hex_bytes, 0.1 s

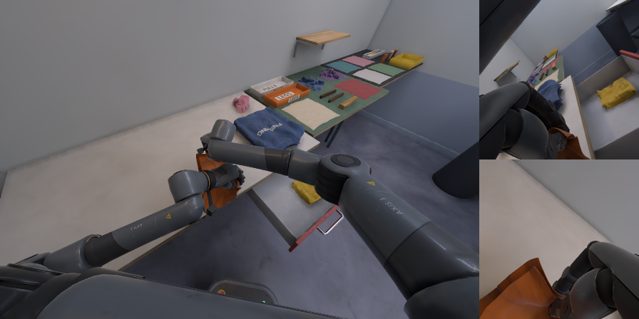R -131 533 503, -2 100 3, -57 -4 82, 0, tips 14 37 124, 24 49 124, 6 50 125, -13 47 121. L -11 514 332, 26 94 24, -70 35 -63, 0, tips 16 -48 120, 25 -58 124, 6 -57 123, -13 -54 121. Base. Head 9 49. Camera 1438, 0 75 66, 100 0 0

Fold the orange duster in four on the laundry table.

800800800800800800FF980080080080080080080080080080080080080C7F2805800800800FFF800800800800800800800800800800800800800800800800800
